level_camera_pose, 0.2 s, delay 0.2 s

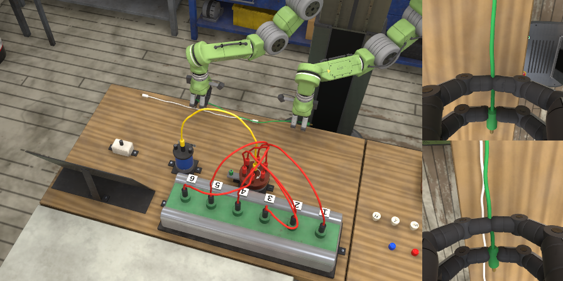R -67 1372 1238, 0 100 0, -30 0 -95, 0, tips 18 -5 129, 18 4 129, -18 10 128, -18 -10 128. L 294 1371 1127, 0 100 0, 28 0 96, 0, tips 18 5 130, 18 -5 130, -18 -10 129, -18 10 128. Base. Camera 2252, -2 79 61, 100 2 0
R483843559500600500470500405000t500500500i500500500m500500500r500500500 L574843532500600500528500596000t500500500i500500500m500500500r500500500 B500500500

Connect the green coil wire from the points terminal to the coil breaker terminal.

R484830559501600500470501405000t501524478i500466464m500466468r500535468 L572830532501600500528500596000t500476477i500535462m500535467r500465468
